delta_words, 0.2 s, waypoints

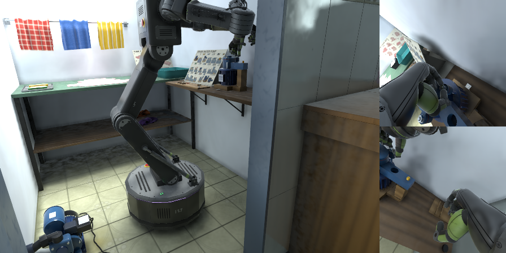R 323 -9 1332, 1 100 0, 87 0 50, 23, tips 17 21 106, 17 73 107, 6 44 74, -10 40 66, -21 39 60. L 321 60 1619, 0 100 1, 13 1 -99, 3, tips 18 -33 105, 18 -58 107, 6 -43 72, -10 -40 63, -21 -39 58. Base. Camera 1027, -1 32 95, 100 3 0

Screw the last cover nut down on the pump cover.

R left 1 tipaway 0 open 1t500500500i500501500m500500500r500500500l500500500 L away 1 cw 26 close 3t501493497i501505498m500500497r500500497l501499497 B500500500
